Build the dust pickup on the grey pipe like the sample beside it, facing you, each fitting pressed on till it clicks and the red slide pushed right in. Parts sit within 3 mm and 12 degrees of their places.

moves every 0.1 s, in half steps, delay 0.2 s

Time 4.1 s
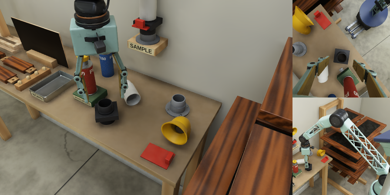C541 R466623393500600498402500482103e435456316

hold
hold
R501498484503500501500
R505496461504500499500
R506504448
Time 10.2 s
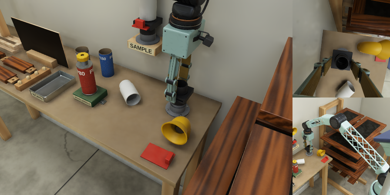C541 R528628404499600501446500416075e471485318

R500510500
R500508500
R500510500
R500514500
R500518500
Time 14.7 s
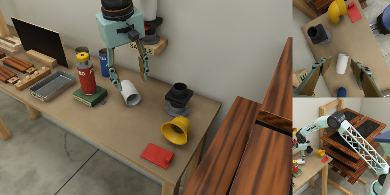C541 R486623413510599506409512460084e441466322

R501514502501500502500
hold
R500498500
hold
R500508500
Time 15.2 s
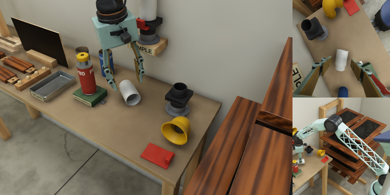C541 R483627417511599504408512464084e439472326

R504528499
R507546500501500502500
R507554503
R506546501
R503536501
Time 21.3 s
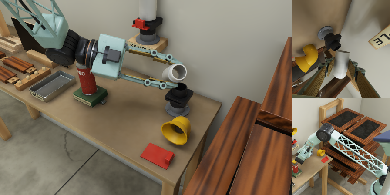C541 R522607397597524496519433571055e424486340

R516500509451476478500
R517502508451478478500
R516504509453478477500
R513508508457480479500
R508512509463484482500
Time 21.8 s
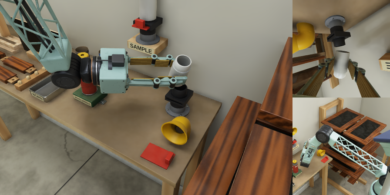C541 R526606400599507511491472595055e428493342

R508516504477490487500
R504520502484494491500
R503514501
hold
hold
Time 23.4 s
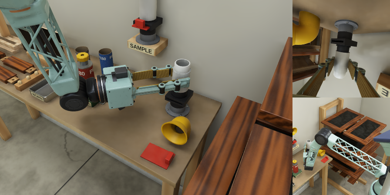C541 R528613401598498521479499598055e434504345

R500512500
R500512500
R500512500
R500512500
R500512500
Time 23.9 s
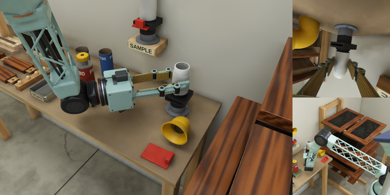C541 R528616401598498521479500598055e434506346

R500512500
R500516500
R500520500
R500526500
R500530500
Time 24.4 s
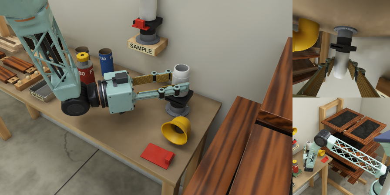C541 R528618401598497521479500598055e434509347

R500534500
R501502502500500500500
R500502500499498503500
hold
hold
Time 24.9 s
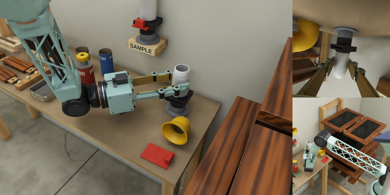C541 R528618401598496521479500598055e434510347

hold
hold
hold
R497500499
hold
hold
R500500500500500500500
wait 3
R500500500500500500528
hold
hold
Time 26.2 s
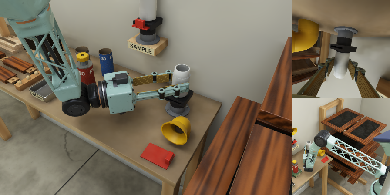C541 R528618401598496521479500598055e434509347

hold
hold
hold
R489500498501498502500
R463498489502498503500
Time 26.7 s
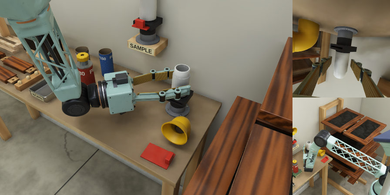C541 R528618401598496521479500598083e434509347

R441494477507504510500
R434490463517514518500
R440488454525522526500
R453486449531530532500
R469486448535538534500
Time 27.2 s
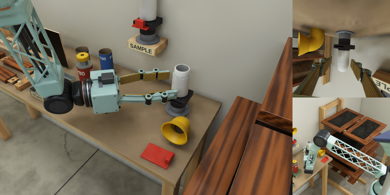C541 R516617395598504517483489598083e426503347

R486490454535542534500
R495492460534542535500
R502494464533542533500
R509494470533544533500
R513496477533544533500
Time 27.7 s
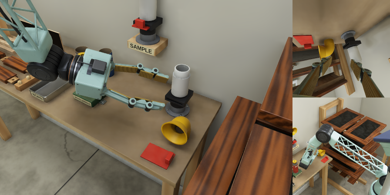C541 R510614383595530491521459589083e419484340

R517496479533544533500
R519496482533542531500
R520498484533542531500
R521496485533542531500
R523496484533540531500
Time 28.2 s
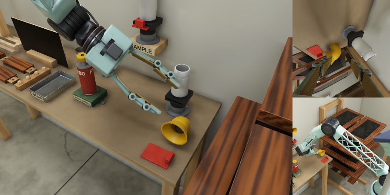C541 R514613377575560471564448557083e428472331

R524498486533540531500
R525498488535542530500
R527500489535542530500
R525500488535540530500
R527498489535540530500
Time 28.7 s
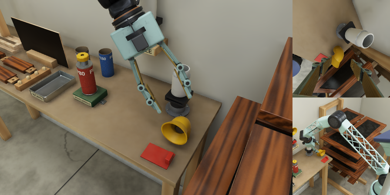C541 R520612374544585470590457512083e443464319

R527502489535542530500
R527504489532542529500
R522506490531540527500
R520508491529536524500
R516512492522528519500
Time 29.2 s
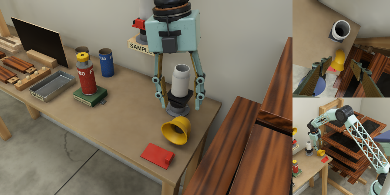C541 R526612372513598487593483467083e460459306

R513520494516518513500
R507522495510510508500
R503514498
hold
R499500498500500500500
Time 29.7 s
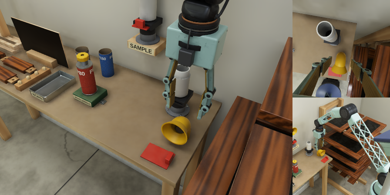C541 R530616371499600501585501448083e471459298

hold
R500500500
R500502500
R500528500
R499562498497502499500
R500586500497504499500
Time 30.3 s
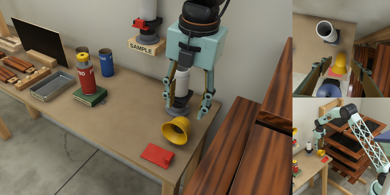C541 R529617371499600501585501448083e471459298

R498590501
R500574500
R500554500
R500526500
hold
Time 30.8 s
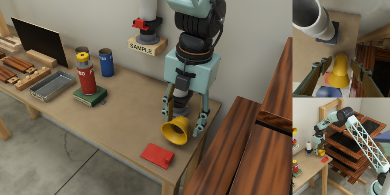C541 R529636370499600499584501446083e476470304

hold
R500498500502500499460
R500500500500500500460
R500500500500500500460
R500500500500500500460
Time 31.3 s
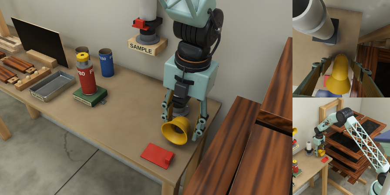C541 R529640370500600500584500446083e476472305

R500500500500500500460
R500500500500500500490
R500500500500500500490
R500500500500500500490
hold
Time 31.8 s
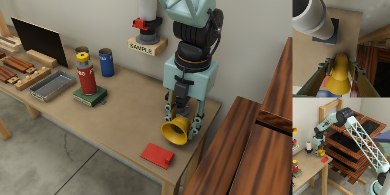C541 R529640370500600500584500446056e477472305

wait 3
R500474500
R499446503
R500418507
R500408514
R500398522497498502500
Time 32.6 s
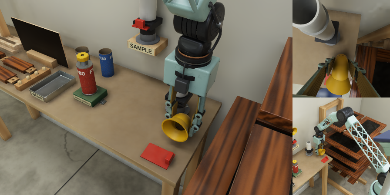C541 R529634371500600501584500446056e475469303

R499394530495498503500
R499396534
R500398539495500503500
R502408545
R502426552
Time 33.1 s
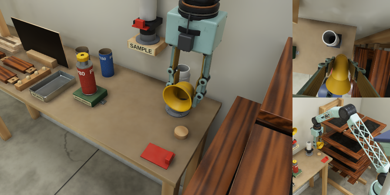C541 R529607377499600499585500447056e469459300

R501450565501498502500
R501472577
R503494575503498501500
R501510562504498499500
R500518539
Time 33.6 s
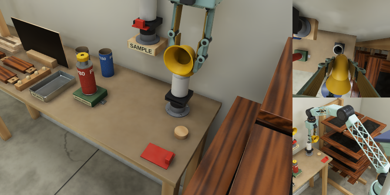C541 R530589392497600497585501448056e467463305

R499522520
R500516507
hold
hold
hold
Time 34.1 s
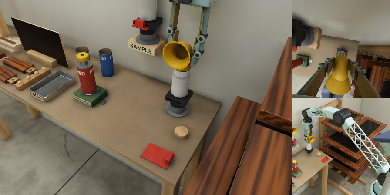C541 R530593401498600499586502449056e468470310

R501504502
R503508501
R502510499
R500510500
R500510500
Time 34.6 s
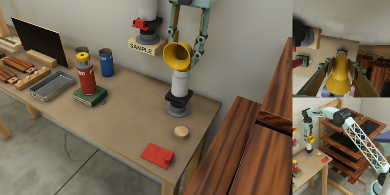C541 R530593402498600499586502449056e468471310

R500512500
R499512498
R499510498
R500510500
R500510500
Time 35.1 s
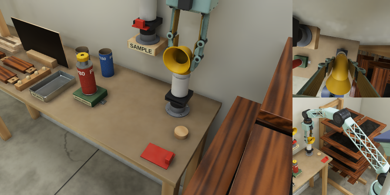C541 R530596401497600499586502449056e468472311

R500512500
R500512500
R500512500
R500510500
R500512500
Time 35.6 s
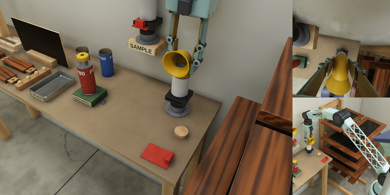C541 R530600401498600499586502449056e469473312

R500516500
R500522500
R500526500
R500530500
R500534500
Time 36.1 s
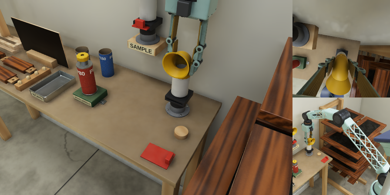C541 R530600401498600500586501449056e469473312

R500540500
R500544500
R501502502500500500500
hold
hold
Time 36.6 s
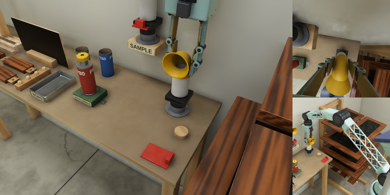C541 R530601402498600500586501449057e469473312

hold
hold
hold
R500496500
R502494499500502500500
hold
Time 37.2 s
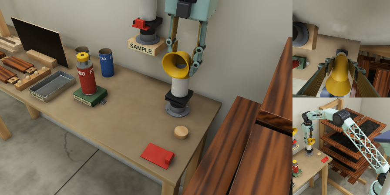C541 R530601402498600500586501449056e469473312

hold
R500498500500500500500
hold
hold
hold
R500500500
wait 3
R500500500500500500527
hold
hold
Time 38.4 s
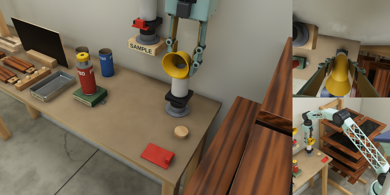C541 R530601402498600500586501449056e469473312

hold
hold
hold
hold
R499480498
R501450497501500502500
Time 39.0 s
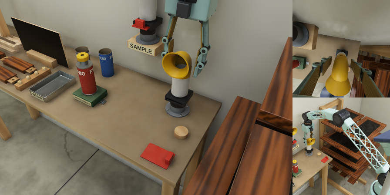C541 R530601402498600500586501449084e469473312

R495420486502492503500
R490408471506482505468
R482410456509472506500
R481420440510464508500
R483448432509460506500
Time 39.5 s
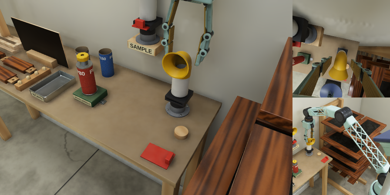C541 R529587399497600502589504454084e467464306

R489476423508456504500
R492506418505452504500
R499536416505448504500
R498560422504446502500
R496572427503444501500
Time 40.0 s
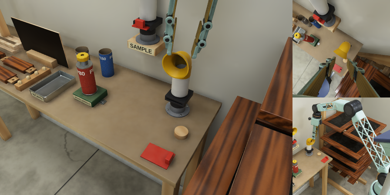C541 R525575380492599509599509492052e463445289

R494578434503446498500
R497584439503446498500
R495584440504446499500
R495588443504448499500
R494588441505450497500
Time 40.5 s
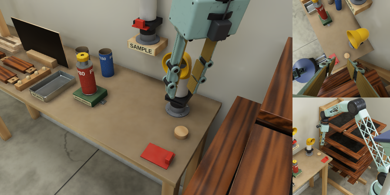C541 R524594361488599509591507542052e468444282

R493590444505450497500
R497586449505454497500
R498574458506462498500
R495558472504476499500
R497544485502488499500
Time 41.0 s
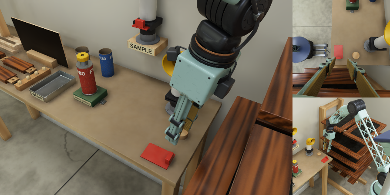C541 R523618346485599509562502579052e476450282

R497526495499494498500
hold
hold
hold
R500504500
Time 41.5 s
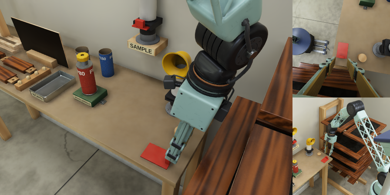C541 R522629342485598509551500586052e480454284

R498522501
R495540503
R492548506
R492544506
R495536503
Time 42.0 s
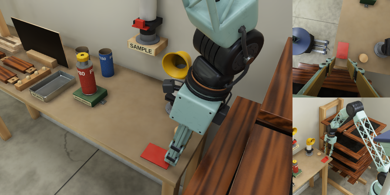C541 R521633343485598509551501586052e481457285

R497526502
R498512501
hold
hold
R499500498500500500460
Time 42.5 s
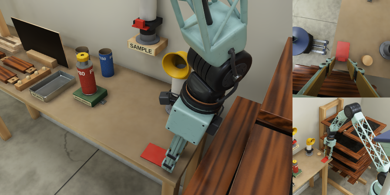C541 R520641344485598509551500586052e484462289

R500500500500500500460
R500500500500500500460
R500500500500500500460
R500500500500500500462
hold
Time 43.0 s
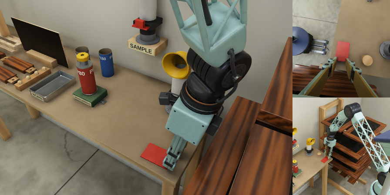C541 R520641344485598509551500586031e484462289

hold
hold
R487484506
R474472515
R458480527
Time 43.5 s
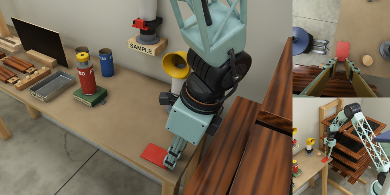C541 R520641344485598509551500586030e484462289

R451500531
R461516524
R480520514
R495516506
hold
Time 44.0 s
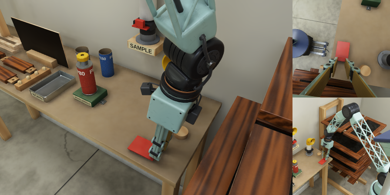C541 R510640350486599508551501586030e476459293

hold
hold
R500500500500500500521
hold
hold
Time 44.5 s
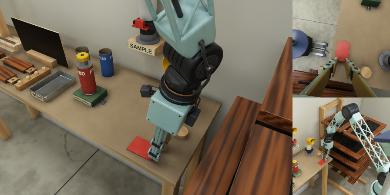C541 R509641350485598509551500586030e477460294

hold
hold
hold
R499500498501502502500
R502500496506502513500
R507500495512500521500
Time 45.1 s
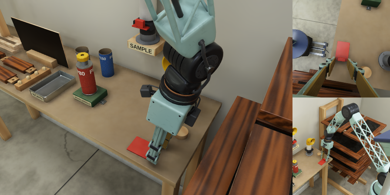C541 R509641350485598509551500586051e477460294

R509500496511500517500
hold
R498500501
hold
hold
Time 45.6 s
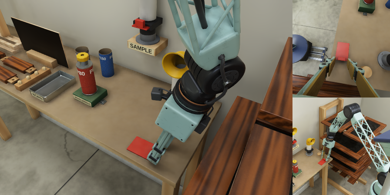C541 R510641350475596515552500586051e483463290

hold
R498498501500500500460
R498498501500500500460
R500500500500500500460
hold
R500500500500500500460
hold
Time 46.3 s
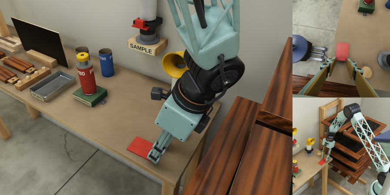C541 R510641350475596515552500586040e483463290

hold
hold
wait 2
R499480503497506499500
R499464506496516498500
R498462511494530495500
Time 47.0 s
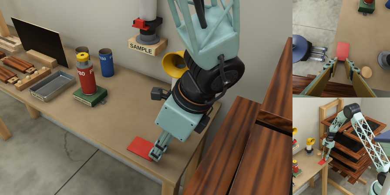C541 R510641350475596515552500586030e483463290

R499474516493542493500
R498480518491550494500
R497480521493552493500
R496480522495554493500
R497480521497556492500
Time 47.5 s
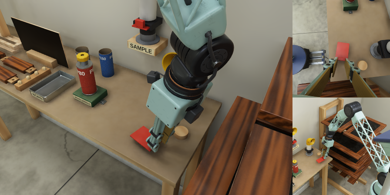C541 R510633353484597516575502566030e476455289

R497482521498556494500
R496482519499554496500
R497484521501554494500
R497484521504554495500
R497484521505554497500
